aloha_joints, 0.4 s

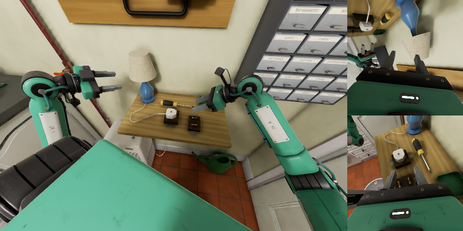R joints 58 10 -49 103 -98 80 -22, 507 136 975, -13 76 -64, 99 15 -2, 50. L joints -10 39 66 141 -90 83 -34, 375 455 1073, 90 -31 -30, 42 79 44, 54. Torso joints 542. Camera 122 40 1331, 58 32 -74, 49 -87 0
[-0.177, 0.675, 1.158, 2.466, -1.574, 1.457, -0.585, 0.49, 1.009, 0.178, -0.857, 1.790, -1.711, 1.399, -0.387, 0.46, 0.542]

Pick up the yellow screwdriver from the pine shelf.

[-0.145, 0.773, 1.107, 2.436, -1.480, 1.478, -0.816, 0.49, 1.123, -0.015, -0.964, 1.430, -1.700, 1.428, -0.626, 0.46, 0.542]
